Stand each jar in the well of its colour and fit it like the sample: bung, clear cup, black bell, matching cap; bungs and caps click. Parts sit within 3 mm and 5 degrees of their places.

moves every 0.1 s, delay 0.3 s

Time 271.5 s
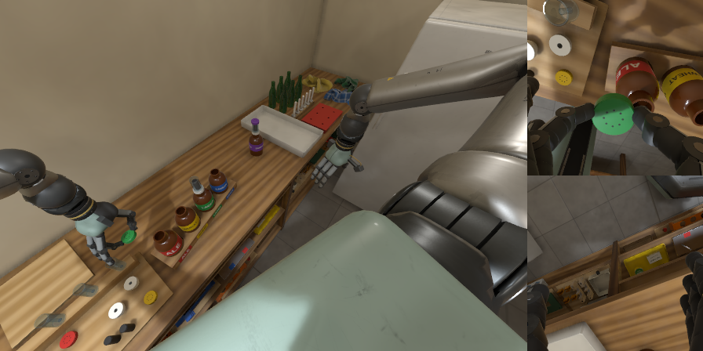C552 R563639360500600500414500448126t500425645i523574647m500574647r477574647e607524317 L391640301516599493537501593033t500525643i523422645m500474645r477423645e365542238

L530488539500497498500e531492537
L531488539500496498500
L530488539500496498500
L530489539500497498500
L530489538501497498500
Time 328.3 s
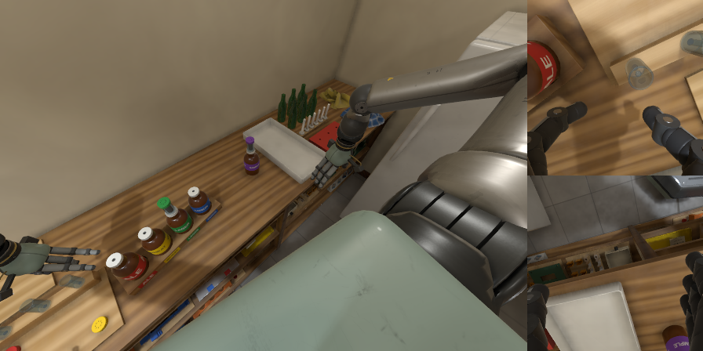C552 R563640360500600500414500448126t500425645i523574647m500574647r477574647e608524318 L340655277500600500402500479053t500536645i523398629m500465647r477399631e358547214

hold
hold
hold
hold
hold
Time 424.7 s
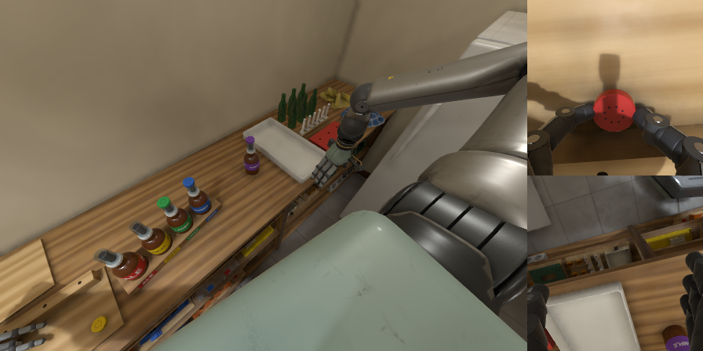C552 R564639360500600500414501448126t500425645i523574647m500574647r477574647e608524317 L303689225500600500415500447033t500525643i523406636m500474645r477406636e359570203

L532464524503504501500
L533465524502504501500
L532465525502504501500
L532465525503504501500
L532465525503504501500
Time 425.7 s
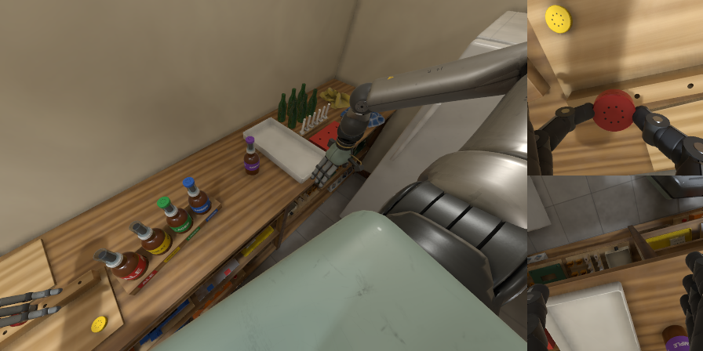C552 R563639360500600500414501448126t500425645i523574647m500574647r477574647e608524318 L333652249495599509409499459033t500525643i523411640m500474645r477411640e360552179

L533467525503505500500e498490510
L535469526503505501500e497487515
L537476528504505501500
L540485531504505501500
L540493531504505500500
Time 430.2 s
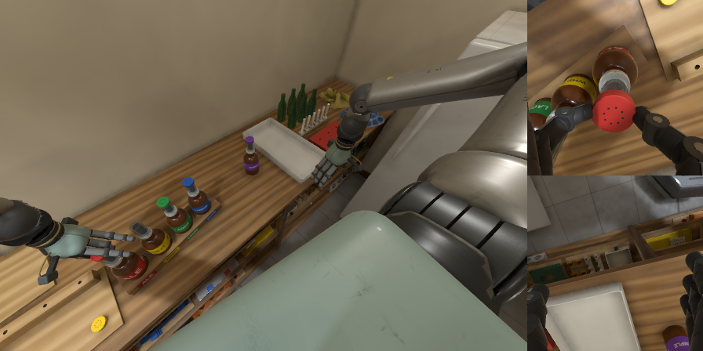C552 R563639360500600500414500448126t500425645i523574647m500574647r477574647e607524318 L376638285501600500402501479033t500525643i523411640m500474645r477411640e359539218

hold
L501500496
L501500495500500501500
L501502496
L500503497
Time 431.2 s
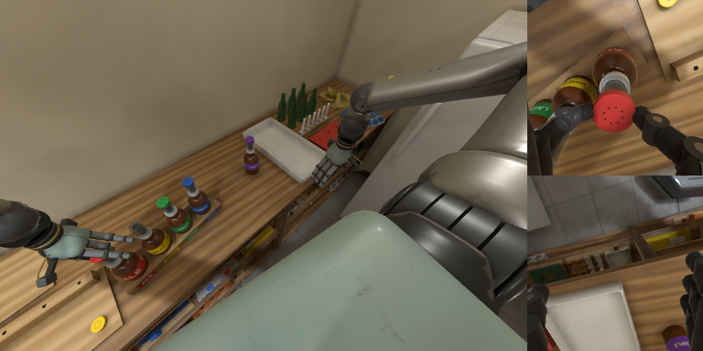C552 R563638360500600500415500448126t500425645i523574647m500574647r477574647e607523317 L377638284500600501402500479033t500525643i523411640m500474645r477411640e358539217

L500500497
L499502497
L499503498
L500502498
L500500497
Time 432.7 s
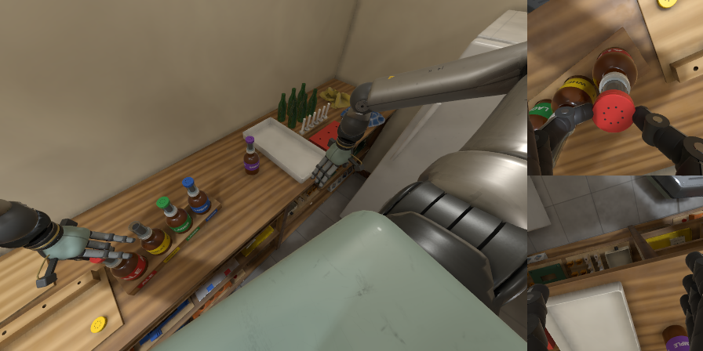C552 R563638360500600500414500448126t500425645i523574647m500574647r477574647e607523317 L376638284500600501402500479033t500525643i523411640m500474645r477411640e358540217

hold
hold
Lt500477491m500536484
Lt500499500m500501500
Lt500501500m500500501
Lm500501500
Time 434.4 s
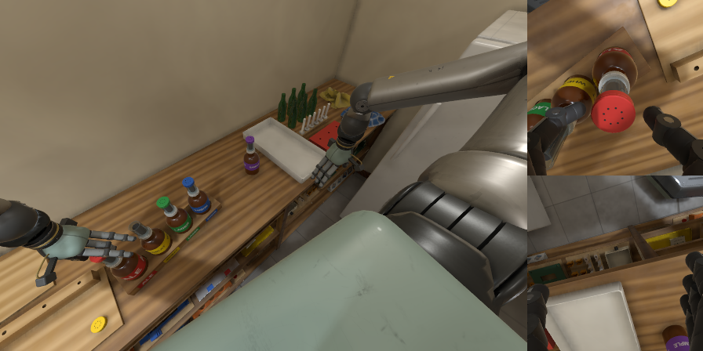C552 R563638360500600500414501448126t500425645i523574647m500574647r477574647e607523317 L376638284501600500402501479055t500537645i523403634m500464646r477403634e359540217

L497482491e500489491
L495484486i500497497r500497497e501485489
L494489483500501500500e500488485
L493498480e499498484
L492507477500501500500
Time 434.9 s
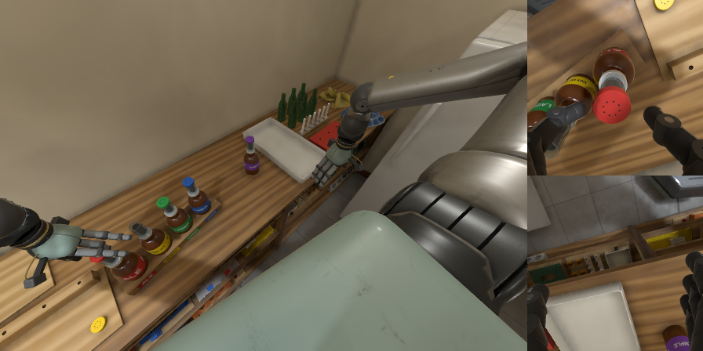C552 R563639360500600500414500448126t500425645i523574647m500574647r477574647e607523317 L375631281501600501402501479055t500537645i523401632m500465646r477401632e359535212

L491519474499502500500
L490532472
L490540473500502500500
L490544472
L491543474501502501500
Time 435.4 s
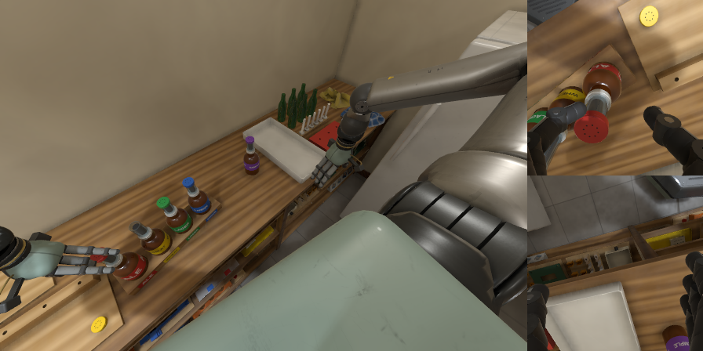C552 R563639360500600500415500448126t500425645i523574647m500574647r477574647e607524317 L372634271501600500402501481055t500537645i523400632m500465646r477400632e358537204

L492545473e500526484
Re499500501 L492543475500502500500e501526485
L491544474e502522489
L491542475500501501500e502518491
L492539477501501501500e502516493
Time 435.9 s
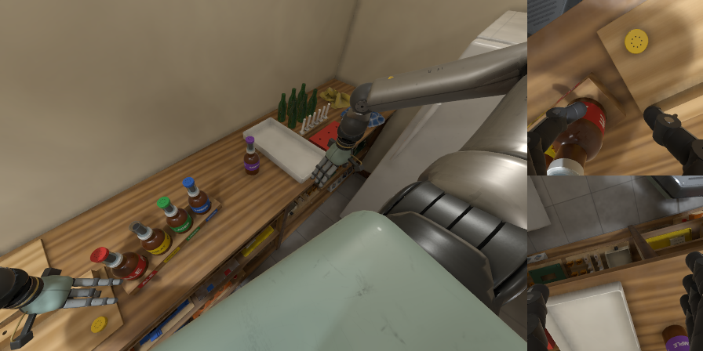C552 R563638360500600500415501448126t500425645i523574647m500574647r477574647e607523317 L366657257500600500401500485055t500537645i523400632m500465646r477400632e357549194

L493532481e502514494
L495524485501501500500
L497516489
L499507495
hold
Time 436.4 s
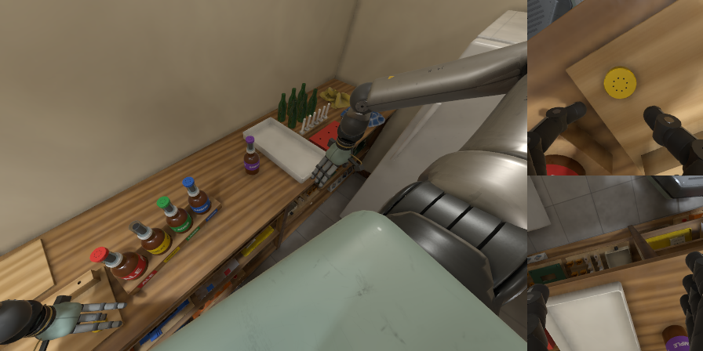C552 R563638360500600500414501448126t500425645i523574647m500574647r477574647e607523317 L362679245500600500401500487055t500537645i523400632m500465646r477400632e358558189

hold
L502505500t500499500i500497498m500501500r500497498
L502512501t500495500m500505500
L501516500
L500515500t500495500m500505500
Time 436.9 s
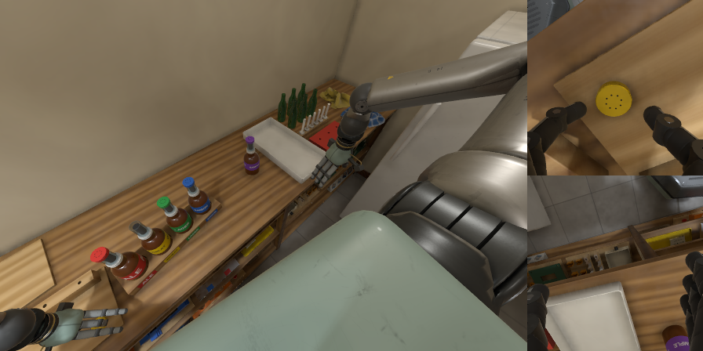C552 R563639360500600500414501448126t500425645i523574647m500574647r477574647e607523318 L361684243500600500401500487055t500537645i523400631m500465646r477400631e358561189

L500509499t500495500m500505500
Lt500495500m500505500
Lt500495500m500505500
Lt500495500m500505500
Lt500493498i500501501m500511497r500501501
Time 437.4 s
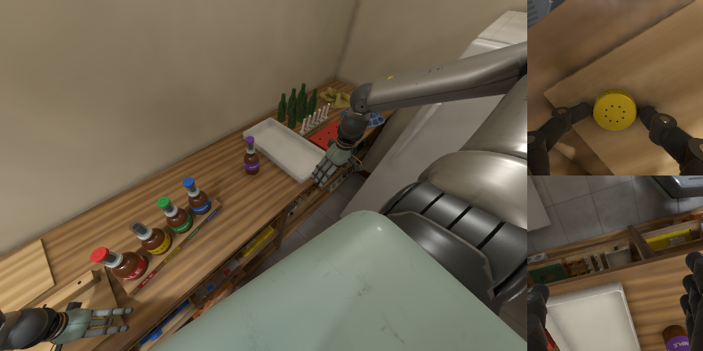C552 R563639360500600500414501448126t500425645i523574647m500574647r477574647e607523317 L361691243500600500401500487045t500532645i523398629m500470646r477398629e358564192

Lt500475491i500505504m500537484r500505504
Lt500461480i500506505m500554464r500506505
Lt500457475i500506505m500557456r500506505
L501495499t500456475i500506505m500558455r500506505
L502487500i500506505r500506505
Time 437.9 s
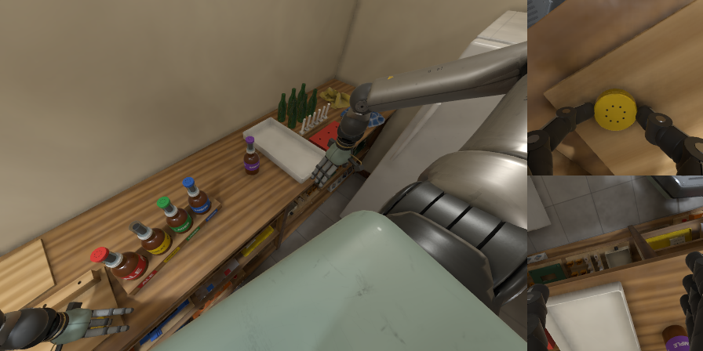C552 R563639360500600500415501448126t500425645i523574647m500574647r477574647e607523318 L361691243500600500401500487035t500528644i523400631m500475646r477400631e358564192

L503476504t500458476i500507505r500507505
L504467509501500501500i500507504r500507504
L508459514
L510455517502500500500i500506503r500505503e499484497
L511452521i500507504r500507504
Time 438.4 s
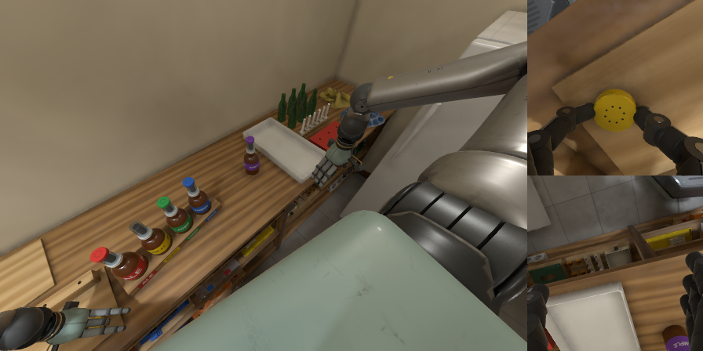C552 R563639360500600500414501448126t500425645i523574647m500574647r477574647e607523318 L362685244500600500401500487034t500526643i523407638m500475646r477407638e358561190

L512452521502500500500
L512452521502500500500i500507503
L512451521502500500500
L512451521502500500500r500502501
L512451521503500500500
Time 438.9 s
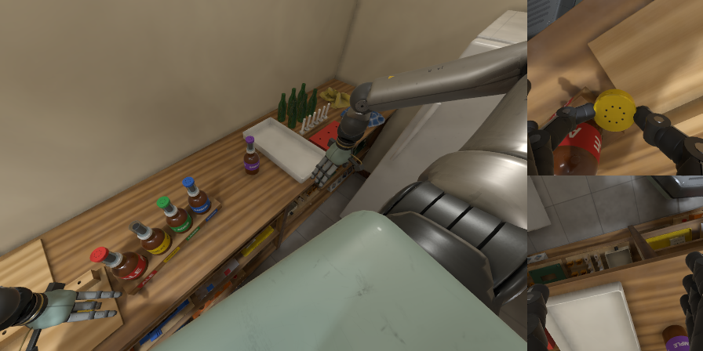C552 R563638360500600500414501448126t500425645i523574647m500574647r477574647e607523317 L367658255499600505401500488034t500526643i523418643m500475646r477418643e358552187

L512454522503500500500e499482514
L513458525503500500500e499478520
L516467531504500501500e499478526
L520480537505500501500e500484534
L523490543506500501500e501489540
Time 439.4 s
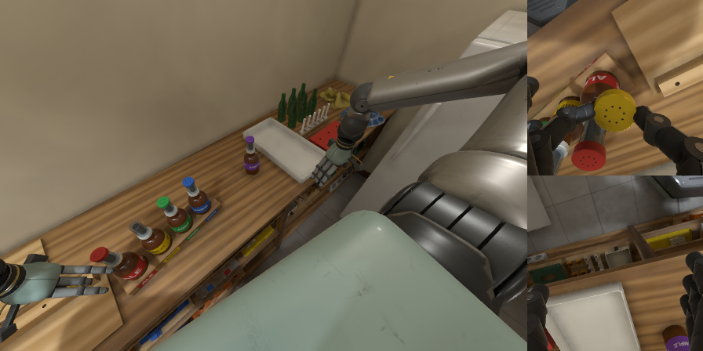C552 R563638360500600500415501448126t500425645i523574647m500574647r477574647e607523318 L373635266499600509401500488034t500526643i523422645m500475646r477420644e358546191

L524497545506500500500e502494541
L523502544506500500500e504496541
L522504542506500501500e506501542
L518505535505500501500e506502535
L515504527
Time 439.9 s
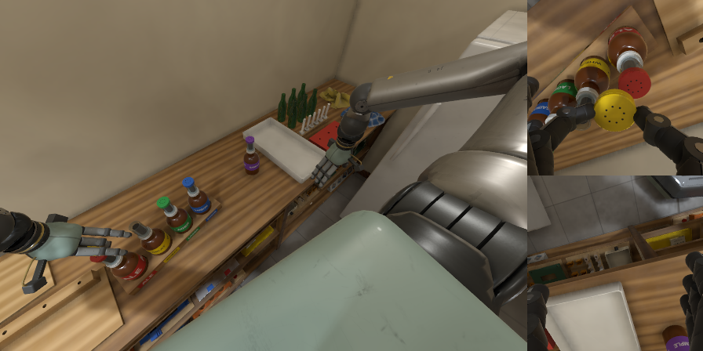C552 R563639360500600500414501448126t500425645i523574647m500574647r477574647e607523317 L384625288497598518401499487034t500526643i523422645m500475646r477420645e358538209

L509502516502500500500
L504500505
hold
hold
hold
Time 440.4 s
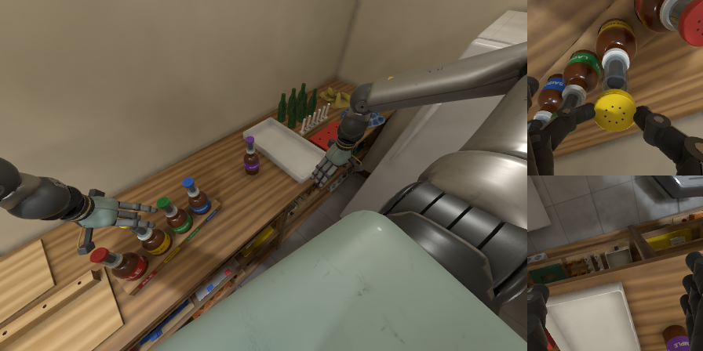C552 R563639360500600500414500448126t500425645i523574647m500574647r477574647e607523317 L393627306496597525401499487034t500526643i523422645m500475646r477420645e361538226

hold
hold
L499500498
L498500498
hold
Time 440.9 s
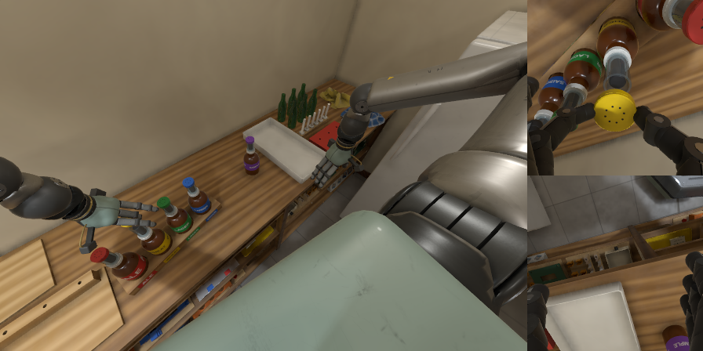C552 R563639360500600500415500448126t500425645i523574647m500574647r477574647e607523317 L393627306496597525401500487034t500526643i523422645m500475646r477420645e361538226

hold
L500499498
L500500498
L500507496501500499500
L500515494
L499517493501500499500
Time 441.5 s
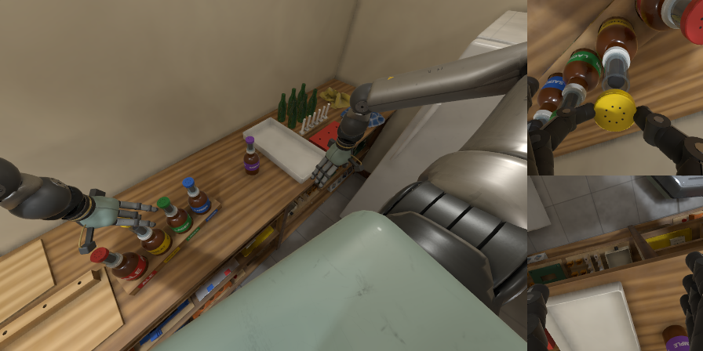C552 R563639360500600500414500448126t500425645i523574647m500574647r477574647e607523317 L393628306496597525401500487034t500526643i523422645m500475646r477420645e361538226

L500514494
L500508495
L500504498
L500501503
L499500506
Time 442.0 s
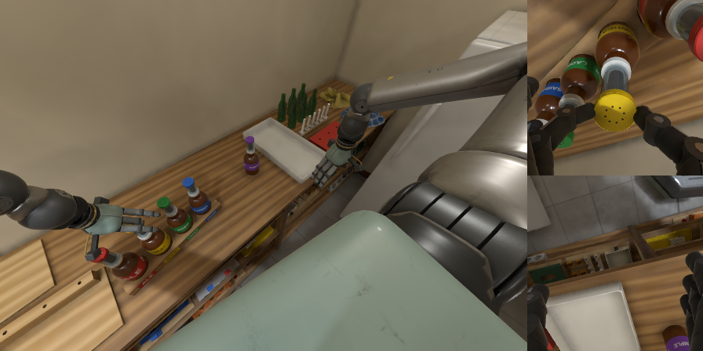C552 R563639360500600500414500448126t500425645i523574647m500574647r477574647e607523317 L393634304498596526401501487034t500526643i523422645m500475646r477420645e360542224

L499500505
L499502502499500500500
L499502500493500499500
L499501501487500498500
L500500502484501498500e515492537
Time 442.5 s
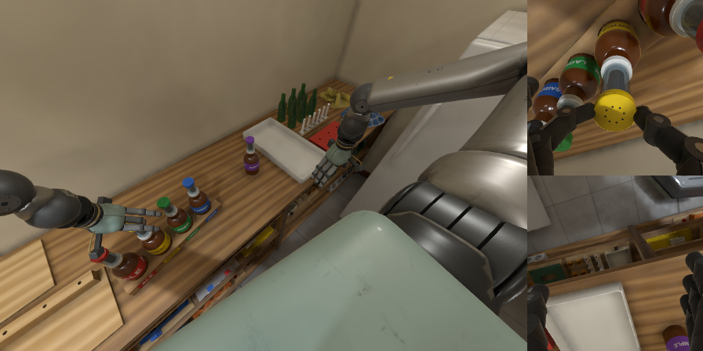C552 R563639360500600500415500448126t500425645i523574647m500574647r477574647e607523317 L393636305498597526401501487034t500526643i523422645m500475646r477420645e360543225

L500500501484501498500e517487536
L500500499490500499500
L500499498496499500500
hold
hold
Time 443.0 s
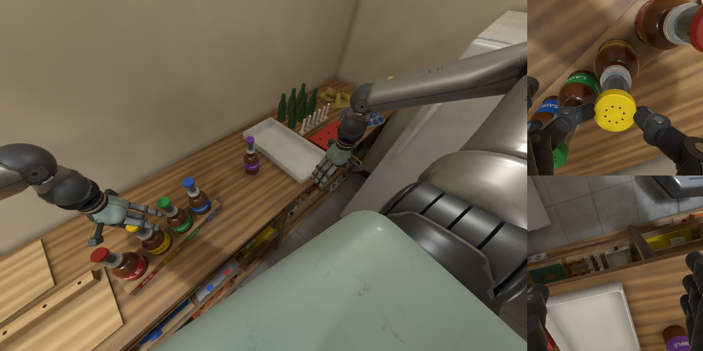C552 R563639360500600500414501448126t500425645i523574647m500574647r477574647e607523317 L393637306501600504401502488034t500526643i523422645m500475646r477420645e366539239

hold
hold
hold
hold
L500504498
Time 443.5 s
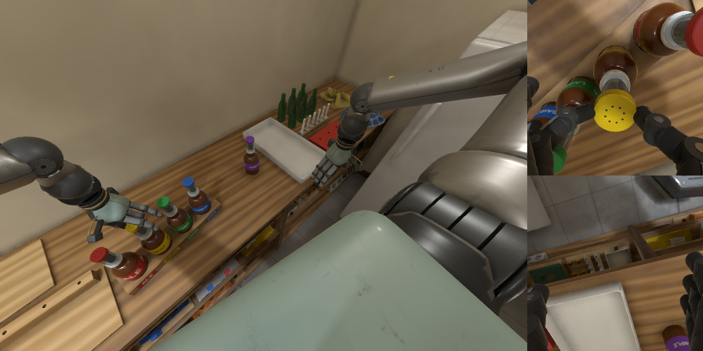C552 R563638360500600501415501448126t500425645i523574647m500574647r477574647e607523317 L393637306501600501401501487034t500526643i523422645m500475646r477420645e367539241

L500508497t500459477m500558454r500501500
L499511498
L499513498
L500513497t500458477m500558457r500501500
L499511497
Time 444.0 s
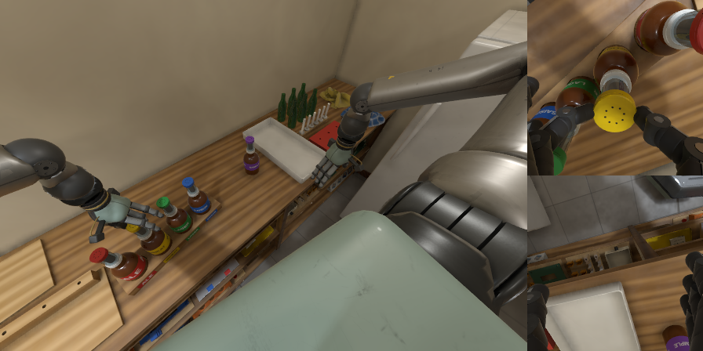C552 R563638360500600500414500448126t500425645i523574647m500574647r477574647e607523317 L393638306501600501401501487033t500526643i523422645m500475645r477421645e367540242

L499504498
L499499498
L500498498
hold
L500499497
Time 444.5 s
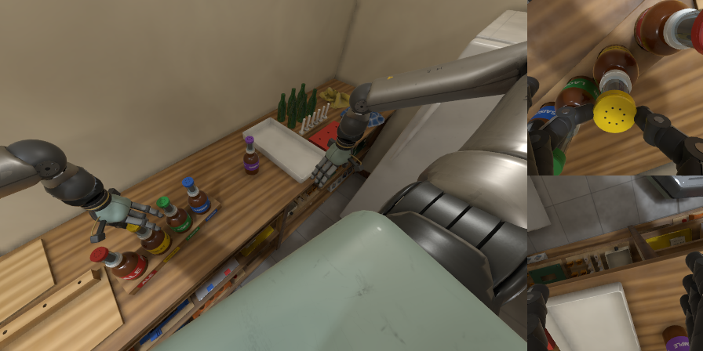C552 R563639360500600500414500448126t500425645i523574647m500574647r477574647e607523318 L392638307501600501401501487033t500526643i523422645m500475645r477422645e366540242

hold
hold
hold
L501499498500500502500
L502499497500500503500
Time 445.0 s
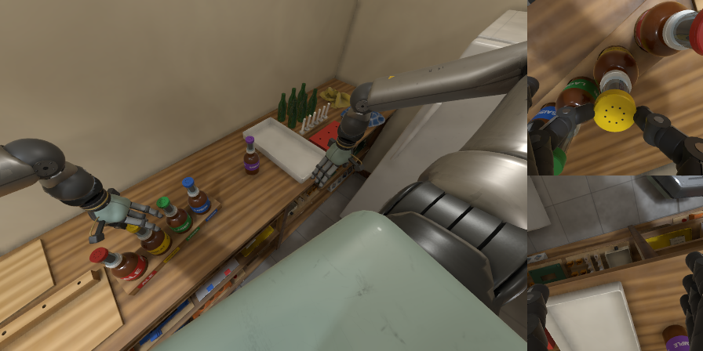C552 R563638360500600500414500448126t500425645i523574647m500574647r477574647e607523317 L393638306501600501401501487034t500526643i523422645m500475645r477422645e367539241

L501501497
L500502497
L499501497
L499500498
L499501498
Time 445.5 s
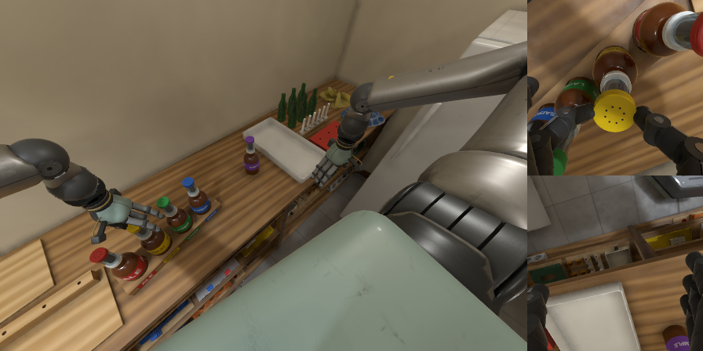C552 R563639360500600500414500448126t500425645i523574647m500574647r477574647e607523317 L393638305499600501401499487034t500526643i523422645m500475645r477422645e367539242

L500502498
L500501498
L500500498
hold
L499502498
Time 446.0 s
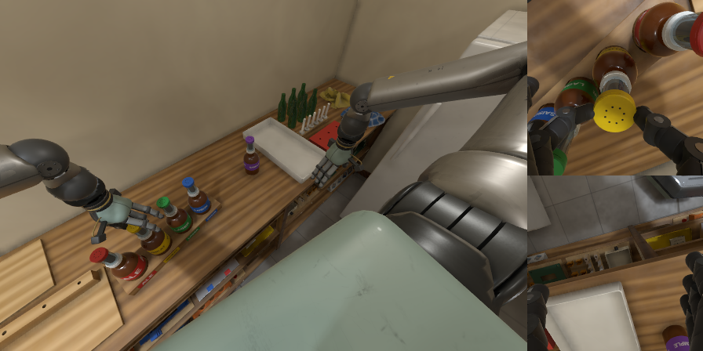C552 R563639360500600500415500448126t500425645i523574647m500574647r477574647e607523317 L393638306499600501401499487034t500526643i523422645m500475645r477422645e367539242

L499501498
L500500497
L500501497
L499502498
L500501498
